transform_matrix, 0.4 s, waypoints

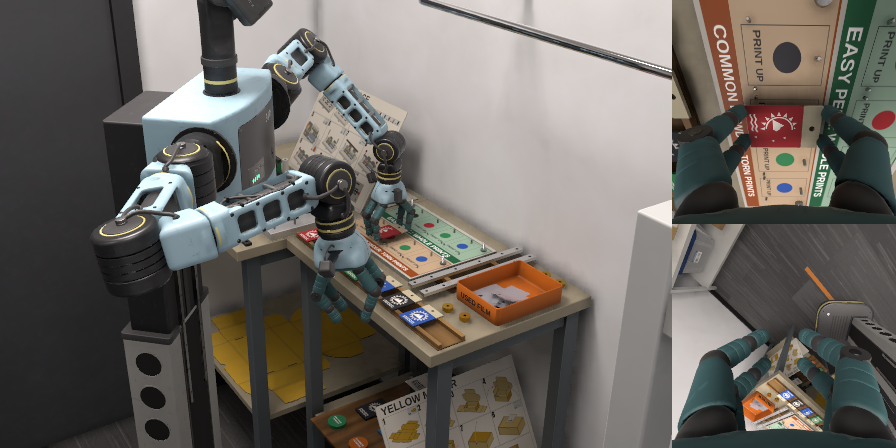R 364 -298 288, 17 0 -98, -98 0 -17, 30, tips 19 -23 131, 19 23 131, -19 23 131, -19 -23 131. L 268 513 24, 0 0 -100, 71 70 0, 75, tips 19 45 131, 19 -46 131, -19 -45 131, -19 46 131. Base. Camera 636 -1456 1018, -22 87 -44, 97 24 -2
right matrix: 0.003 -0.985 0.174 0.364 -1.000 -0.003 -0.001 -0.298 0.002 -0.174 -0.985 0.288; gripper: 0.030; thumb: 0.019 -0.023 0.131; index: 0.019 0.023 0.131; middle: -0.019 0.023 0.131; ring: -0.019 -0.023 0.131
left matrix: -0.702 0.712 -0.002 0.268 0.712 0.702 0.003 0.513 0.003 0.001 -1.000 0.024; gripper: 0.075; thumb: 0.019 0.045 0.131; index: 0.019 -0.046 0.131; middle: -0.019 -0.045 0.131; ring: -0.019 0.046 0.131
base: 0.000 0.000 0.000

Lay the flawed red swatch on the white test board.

right matrix: 0.003 -0.985 0.174 0.364 -1.000 -0.003 0.001 -0.298 0.000 -0.174 -0.985 0.288; index: 0.019 0.024 0.131
left matrix: -0.702 0.712 -0.001 0.268 0.712 0.702 0.003 0.513 0.003 0.001 -1.000 0.014; gripper: 0.060; thumb: 0.019 0.036 0.131; index: 0.019 -0.028 0.131; middle: -0.019 -0.029 0.131; ring: -0.019 0.029 0.131
base: 0.000 0.000 -0.001
